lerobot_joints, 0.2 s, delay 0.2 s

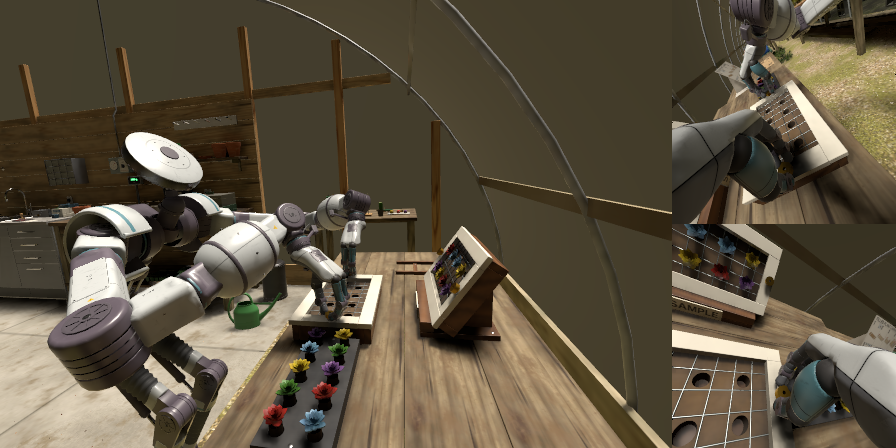R joints 110 46 -64 116 47 -108 84, 750 -194 85, 0 0 -100, 88 -48 0, 18, tips 22 39 153, 34 77 154, 9 78 154. L joints 109 45 -60 96 103 -79 -39, 752 129 86, 0 -1 -100, -6 100 -1, 17, tips 21 -40 153, 34 -76 154, 9 -77 154. Torso joints 292. Base. Camera 950 -925 445, -22 96 -18, 98 21 -6
{"right_j1.pos": 110.0, "right_j2.pos": 45.8, "right_j3.pos": -64.5, "right_j4.pos": 116.4, "right_j5.pos": 47.3, "right_j6.pos": -107.8, "right_j7.pos": 84.3, "right_grip.pos": 15, "right_thumb_x.pos": 21.8, "right_thumb_y.pos": 39.3, "right_thumb_z.pos": 152.9, "right_index_x.pos": 33.7, "right_index_y.pos": 77.3, "right_index_z.pos": 154.2, "right_middle_x.pos": 8.7, "right_middle_y.pos": 78.1, "right_middle_z.pos": 153.9, "left_j1.pos": 108.8, "left_j2.pos": 44.7, "left_j3.pos": -59.9, "left_j4.pos": 95.8, "left_j5.pos": 102.8, "left_j6.pos": -79.3, "left_j7.pos": -38.6, "left_grip.pos": 14, "left_thumb_x.pos": 21.3, "left_thumb_y.pos": -39.6, "left_thumb_z.pos": 152.9, "left_index_x.pos": 33.9, "left_index_y.pos": -76.4, "left_index_z.pos": 154.3, "left_middle_x.pos": 9.0, "left_middle_y.pos": -77.4, "left_middle_z.pos": 153.9, "t1.pos": 291.8, "forward.pos": 0.0, "left.pos": 0.0, "turn_left.pos": 0.0}

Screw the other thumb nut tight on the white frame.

{"right_j1.pos": 108.8, "right_j2.pos": 51.6, "right_j3.pos": -63.0, "right_j4.pos": 117.6, "right_j5.pos": 53.0, "right_j6.pos": -90.8, "right_j7.pos": 62.4, "right_grip.pos": 18, "right_thumb_x.pos": 21.7, "right_thumb_y.pos": 38.7, "right_thumb_z.pos": 153.6, "right_index_x.pos": 33.7, "right_index_y.pos": 79.3, "right_index_z.pos": 154.5, "right_middle_x.pos": 8.7, "right_middle_y.pos": 79.0, "right_middle_z.pos": 154.0, "left_j1.pos": 109.0, "left_j2.pos": 48.8, "left_j3.pos": -61.5, "left_j4.pos": 104.5, "left_j5.pos": 89.6, "left_j6.pos": -71.0, "left_j7.pos": -10.4, "left_grip.pos": 17, "left_thumb_x.pos": 21.2, "left_thumb_y.pos": -37.8, "left_thumb_z.pos": 153.2, "left_index_x.pos": 34.2, "left_index_y.pos": -78.4, "left_index_z.pos": 154.5, "left_middle_x.pos": 9.1, "left_middle_y.pos": -79.2, "left_middle_z.pos": 154.2, "t1.pos": 291.9, "forward.pos": 0.0, "left.pos": 0.0, "turn_left.pos": 0.0}
